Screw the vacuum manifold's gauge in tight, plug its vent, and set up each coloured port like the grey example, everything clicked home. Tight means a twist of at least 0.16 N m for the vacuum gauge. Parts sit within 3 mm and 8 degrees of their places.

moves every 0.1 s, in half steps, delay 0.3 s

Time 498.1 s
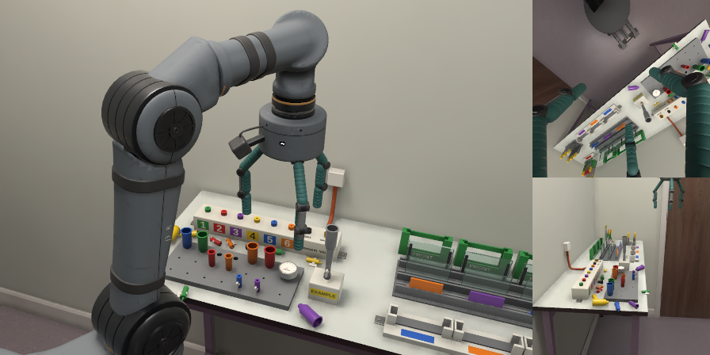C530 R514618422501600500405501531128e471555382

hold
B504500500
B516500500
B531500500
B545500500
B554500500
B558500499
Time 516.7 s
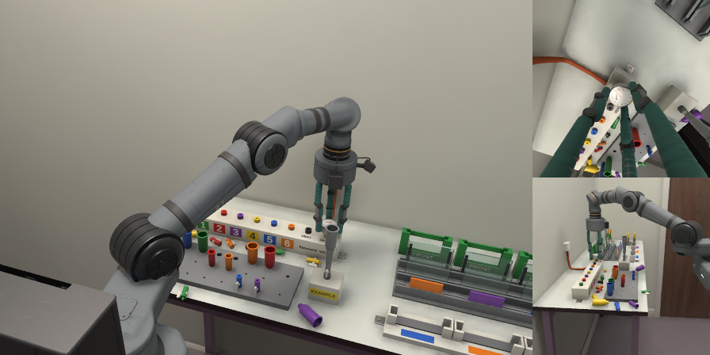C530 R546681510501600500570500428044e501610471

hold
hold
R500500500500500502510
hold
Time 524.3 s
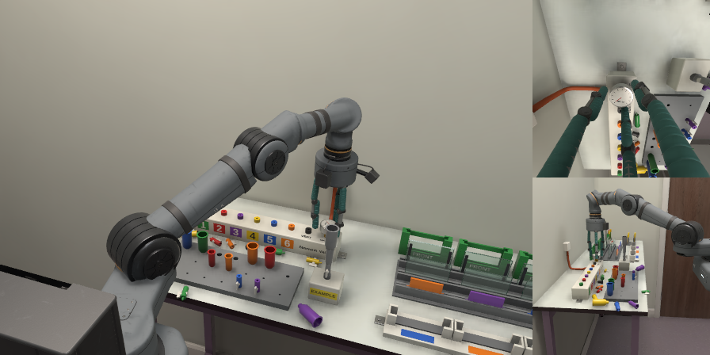C530 R546681510500600500543500410054e502612471

R500500500500398500500
R498500500502398500500
R500500500502398500500
R500498500500400500500
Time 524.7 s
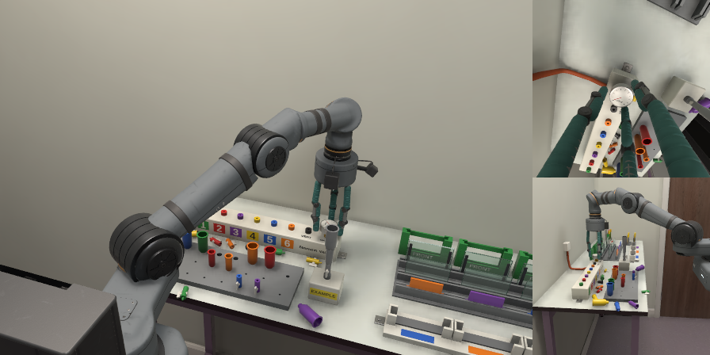C530 R546681510500600500583500444054e502608471

R500500500500398500500
R500500500502398500500
R500500500502398500500
R500500500500398500500
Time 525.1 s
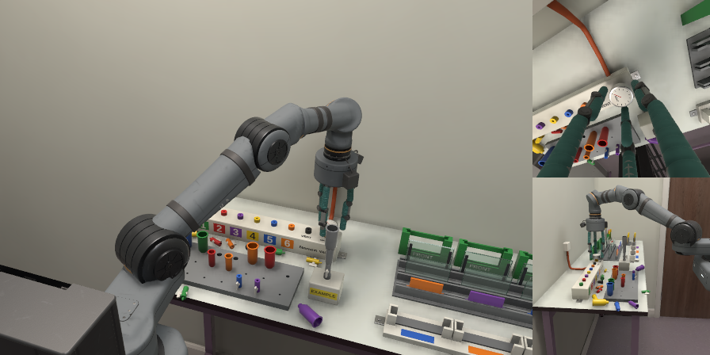C530 R546681510500600499599500516054e503605470

R502500500500398500500
R502500500502398500500
R500500498502400500500
R498498500500400500500
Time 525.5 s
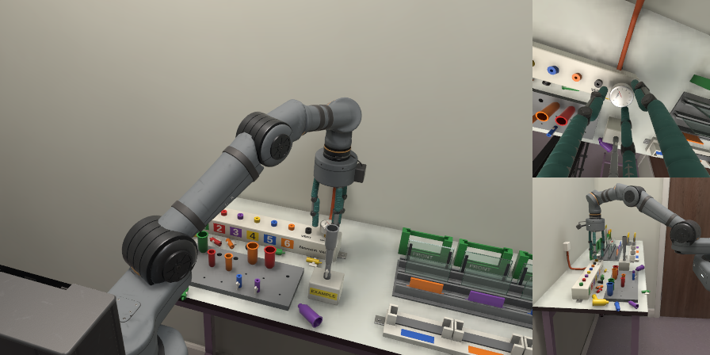C530 R546681510500600500560500580054e504602469

R500500500500398500500
R502500500500398500500
R500500500500398500500
R498500500500400502500
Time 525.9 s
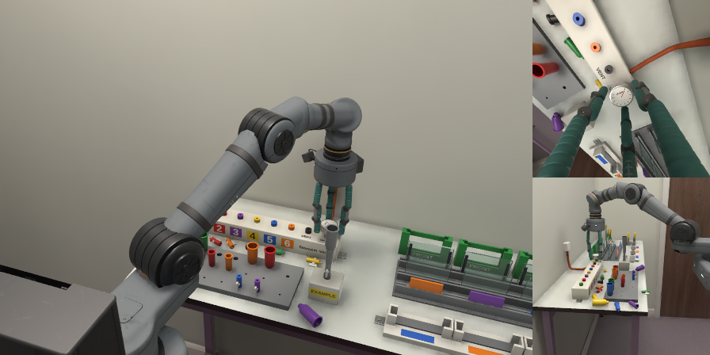C530 R546681510500600500489500599054e505600467

R500500500500398502500
R502500500502398500500
R500500500502398500500
R498500500500398500500
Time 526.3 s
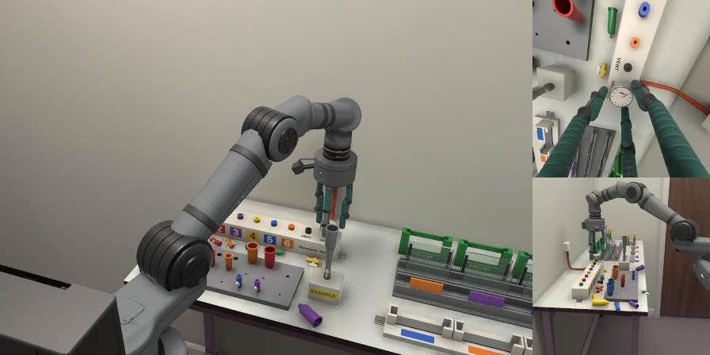C530 R546681510500600500423500564054e507599466

R500500500500400500500
R500500500500430500500
R500500500500470500479
hold
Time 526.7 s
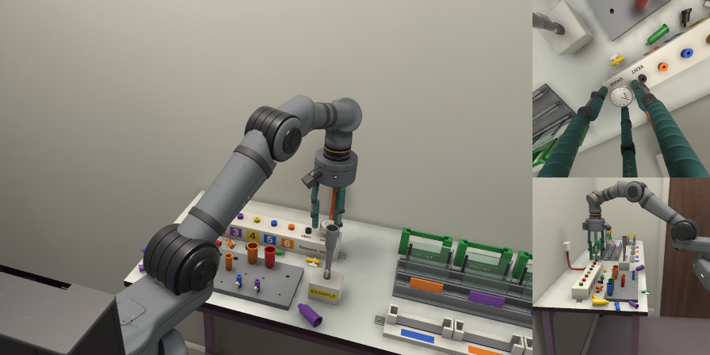C530 R546681510500600500400500493054e509598465

hold
hold
hold
hold
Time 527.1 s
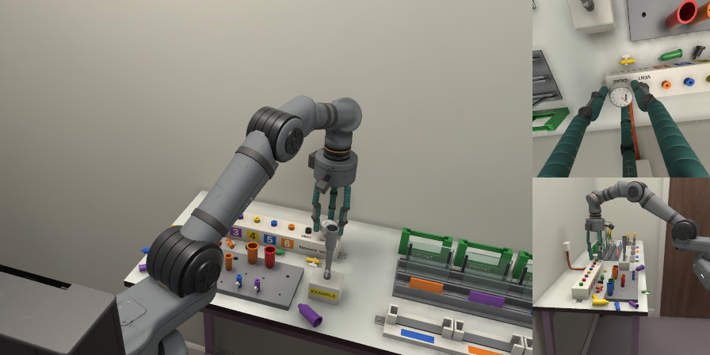C530 R546681510500600500404500471047e509598465

hold
R500500500500532500500
R500500500500576500500
R500500500500602500500
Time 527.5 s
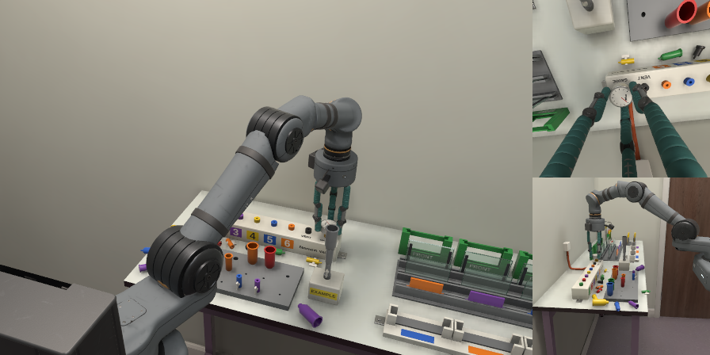C530 R546681510500600500404500471044e509598465

R500500500500608500500
R500500500500608500500e489506511
R500500500500610500500
R500500500500610500500
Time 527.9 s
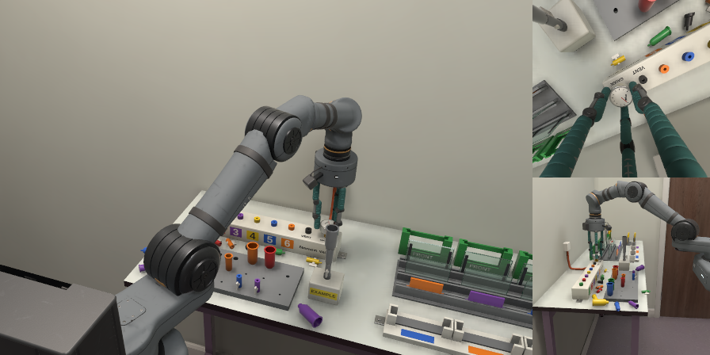C530 R546681510500600500404500527044e508598466

R500500500500610502500
R500500500500608502500
R500500500500608500500
R500500500500610502500
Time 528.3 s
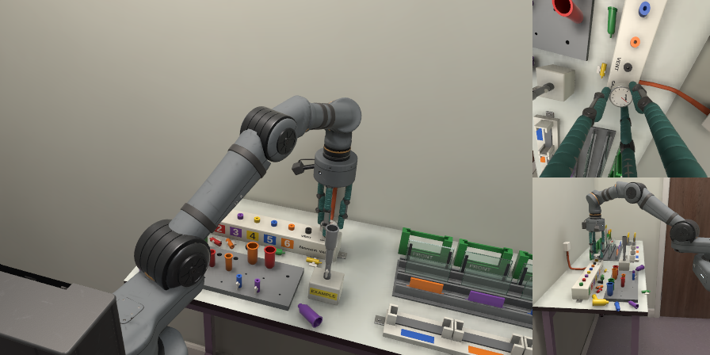C530 R546681510500600500454500589044e505600467

R500500500500610502500
R500500500500610500500
R500500500500610500500
R500500500500610502500
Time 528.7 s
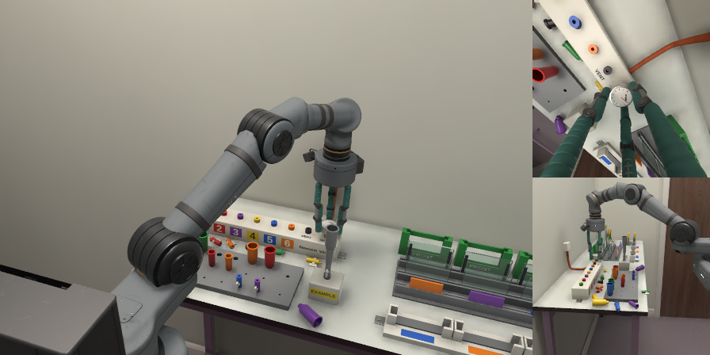C530 R546681510500600500532500595044e504601468

R500500500500608502500
R500500500500610502500e494522504
R500500500500610502500
R500500500498610502500
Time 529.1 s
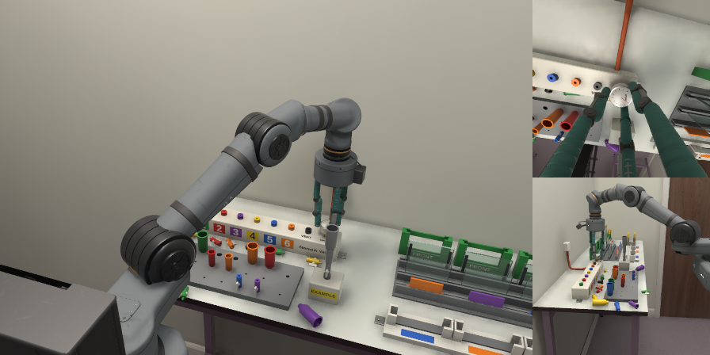C530 R546681510500600500591500542044e503604469

R500500500498608502500
R500500500500608500500
R500500500500608502500
R500500500500590502500
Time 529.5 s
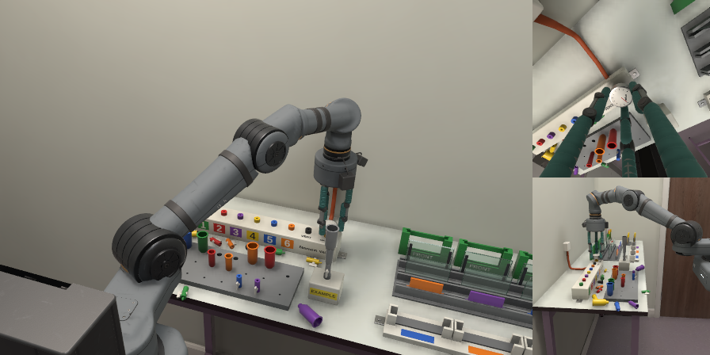C530 R546681510500600500593500462044e502608471

R500500500500562500500
R500500500500536500500
hold
hold
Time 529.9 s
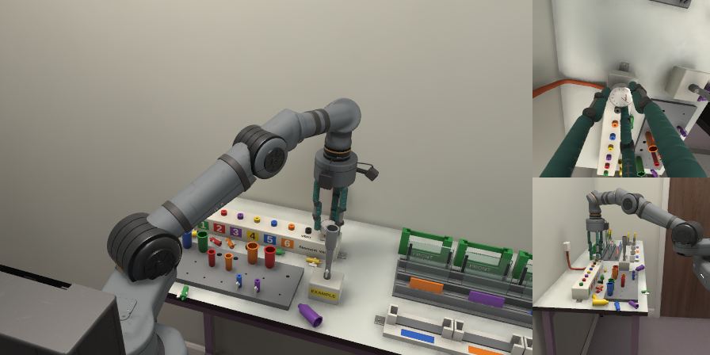C530 R546681510500600500546500411044e501611471

R500500500500502502512
hold
R500500500500500500500
hold
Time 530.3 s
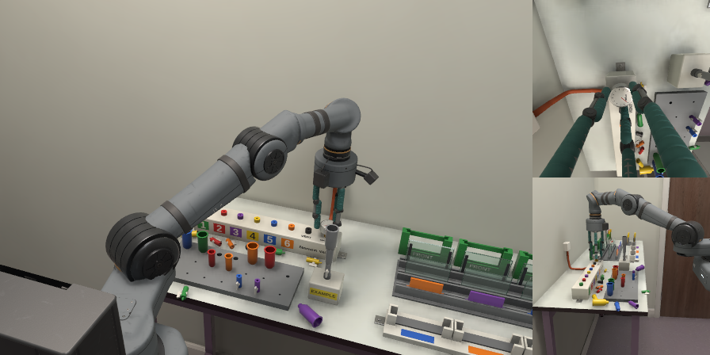C530 R546681510500600500537500407044e502612471

hold
hold
R500492500
R500484500500500500460
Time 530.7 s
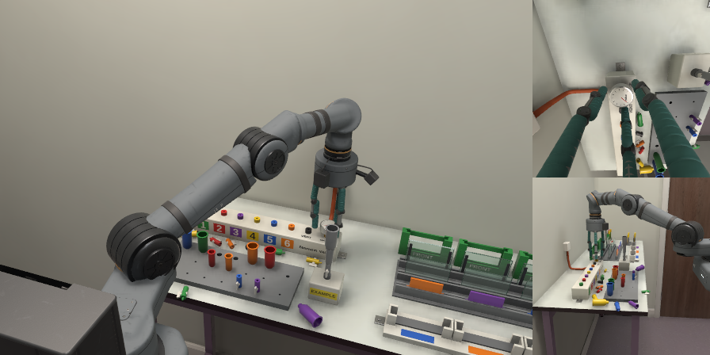C530 R546681510500600500537500407056e502612471

R496472500500498500460
R486464499500494500460
R456464498500482500460
R422470499500468500460
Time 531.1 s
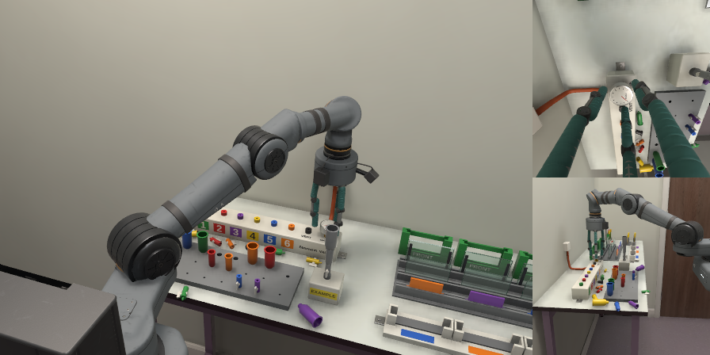C530 R546679510500600500537500407052e502610471

R390480501498452500500
R374490501498440500500e389456489
R369500499498432500500e384462484
R367508497500430500500e392464481
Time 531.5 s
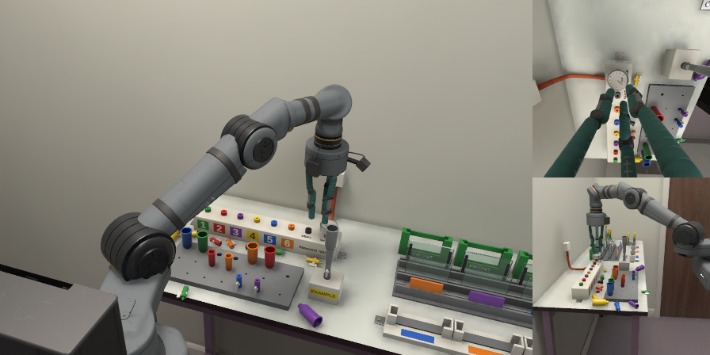C530 R534672510500600501553501415019e487601469

R379524498498436500500e406478484
R396540499498442500500
R422556499498452500500
R448562498498464500500
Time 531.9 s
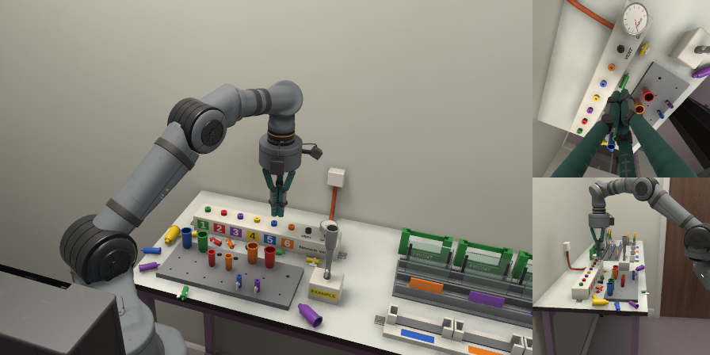C530 R506673510500600501587500451002e464593465

R474556500500478502500
R490540501500488502500
R498520500500494500500
R500506500
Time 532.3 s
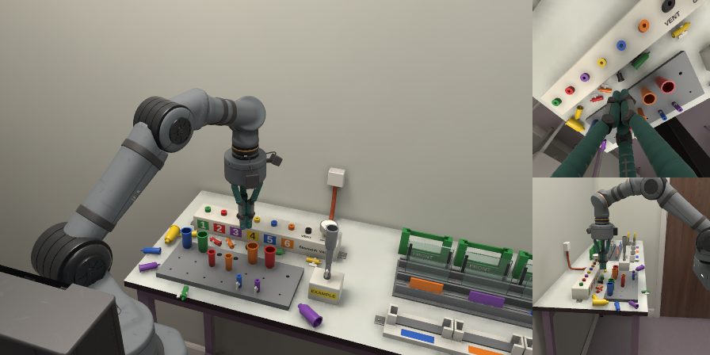C530 R491685509500600500598500481002e456595465

hold
hold
R506506505500498500500
R511514509
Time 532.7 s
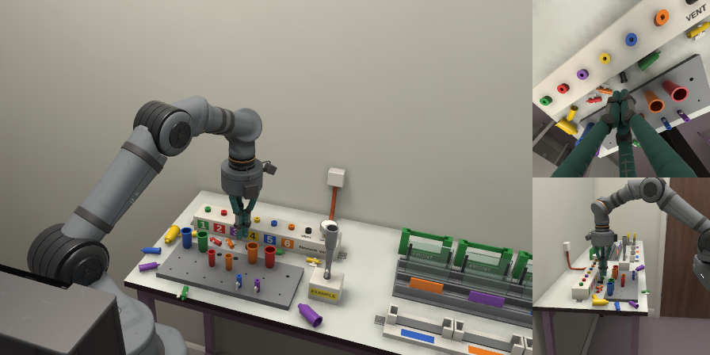C530 R490689509500600500599500485002e456596465

R515522511500496500500
R515528511502494500500
R509528509
R504524504
